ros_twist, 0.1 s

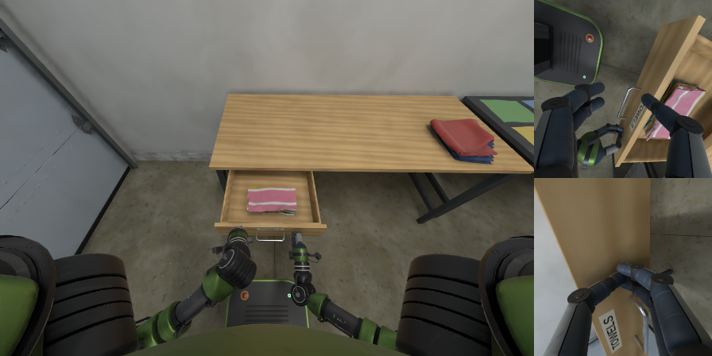R 368 -134 713, 87 1 -50, -50 3 -87, 0, tips 0 -3 143, 12 1 145, -12 0 145. L 286 89 837, 18 0 -98, 96 21 17, 51, tips 0 35 146, 12 -33 147, -12 -33 147. Base. Head 0 54. Camera 103 0 1534, 58 0 -81, 0 -100 0

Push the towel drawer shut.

right_twist: {linear: {x: 0.090, y: 0.003, z: -0.003}, angular: {x: 0.00, y: 0.00, z: 0.00}}
right_gripper: {position: 0.000}
right_thumb: {thumb_x: 0.000, thumb_y: -0.040, thumb_z: 0.025}
right_index: {index_x: 0.000, index_y: 0.026, index_z: 0.016}
right_middle: {middle_x: 0.000, middle_y: 0.030, middle_z: 0.015}
left_twist: {linear: {x: 0.000, y: 0.000, z: 0.000}, angular: {x: 0.00, y: 0.00, z: 0.00}}
left_gripper: {position: 0.051}
left_thumb: {thumb_x: 0.000, thumb_y: 0.000, thumb_z: 0.000}
left_index: {index_x: 0.000, index_y: 0.000, index_z: 0.000}
left_middle: {middle_x: 0.000, middle_y: 0.000, middle_z: 0.000}
cmd_vel: {linear: {x: 0.000, y: 0.000}, angular: {z: 0.00}}
head: {pan: 0.00, tilt: 0.00}
